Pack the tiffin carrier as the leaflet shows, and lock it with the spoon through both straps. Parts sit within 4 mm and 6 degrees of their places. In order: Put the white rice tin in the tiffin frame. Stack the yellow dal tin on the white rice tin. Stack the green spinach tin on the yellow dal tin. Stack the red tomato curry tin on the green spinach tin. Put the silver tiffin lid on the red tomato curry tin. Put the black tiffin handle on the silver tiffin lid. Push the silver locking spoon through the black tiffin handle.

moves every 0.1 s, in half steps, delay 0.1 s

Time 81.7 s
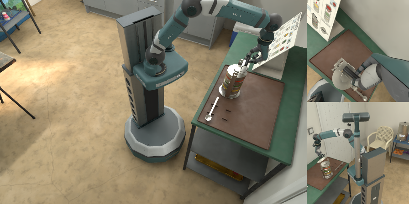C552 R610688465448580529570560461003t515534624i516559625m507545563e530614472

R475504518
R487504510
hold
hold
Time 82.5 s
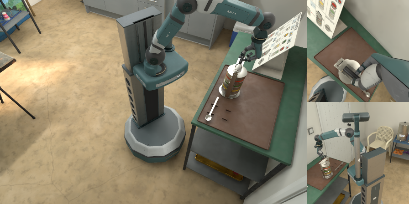C552 R608690467448580530569560460003t515534624i516559625m507545563e527613473

R498514499
R497516500
R500516500
R500516500
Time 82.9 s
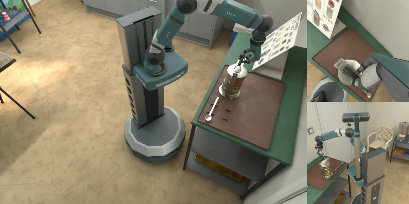C552 R608693467449580530569560459003t515534624i516559625m507545563e527613473

R500518500
R500520500
R500520500
R498518499t502510497
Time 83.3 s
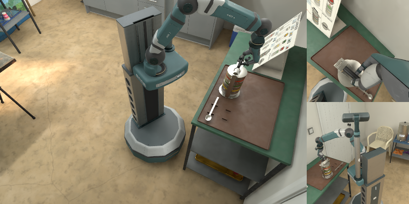C552 R608697467449580530569560460003t515534624i516559625m507545563e528613473

R498510499
hold
R500500500
hold
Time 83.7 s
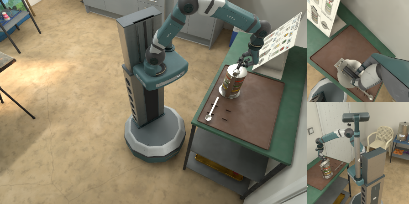C552 R608698467449580530569560460003t516534624i516559625m507545563e529613473

hold
Rt501505499i500498500
Rt500488503i498516503m500500502
Rt499469502i498533501m500497504
